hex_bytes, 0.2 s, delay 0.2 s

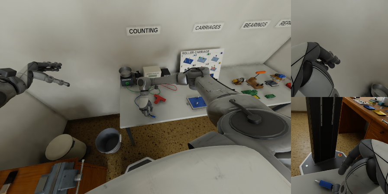R 39 637 359, 40 90 -18, -42 1 -91, 11, tips 17 31 122, 18 70 124, 7 47 80, -11 43 71. L -392 289 371, 51 63 59, 60 24 -77, 104, tips 9 10 133, 25 -112 135, 7 -113 135, -11 -113 131. Base. Camera 676, 0 78 63, 100 0 0

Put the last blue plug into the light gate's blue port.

80D8098AD7FD8017F0E4F800800800800800800800800800800800800800800800800800800000800800800800800800800800800800800800800800800
